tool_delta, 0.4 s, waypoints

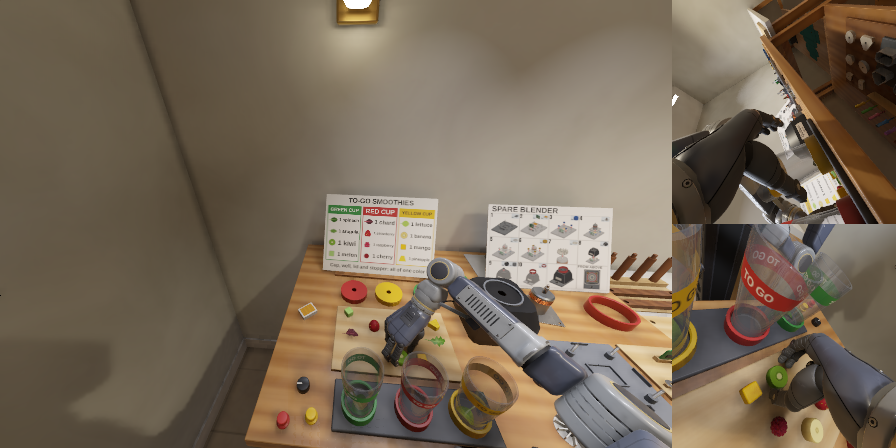R 170 577 332, 0 100 -1, -87 0 -49, 42, tips 15 19 125, 24 76 125, 6 76 126, -10 40 66, -21 39 59. L 277 549 132, 8 18 98, -100 0 8, 96, tips 15 12 123, 21 -106 124, 4 -106 125, -13 -107 122, -27 -102 104. Base. Camera 615, 0 50 87, 100 0 0

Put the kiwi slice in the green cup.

R500500510500500500474t500508499i500494500m500494499r500500498l500500498 L500500500t500500500i500500500m500500500r500500500l499497498 B500500500
